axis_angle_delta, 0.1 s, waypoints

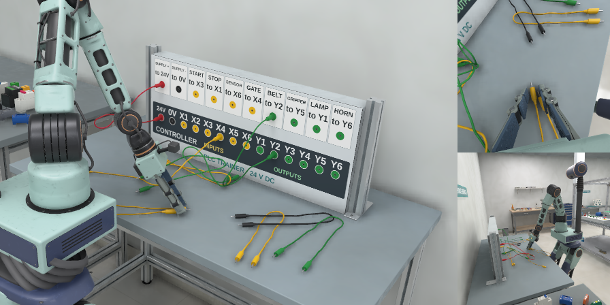R 383 -75 26, 27 -42 -87, -84 -54 0, 28. Base. Camera -715 -863 796, 79 46 -41, 52 -85 6

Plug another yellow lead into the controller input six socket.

position: -0.1 0.3 0.0; rotation: 0.91 0.39 0.11 0.7
base: 0.0 0.0 0.0
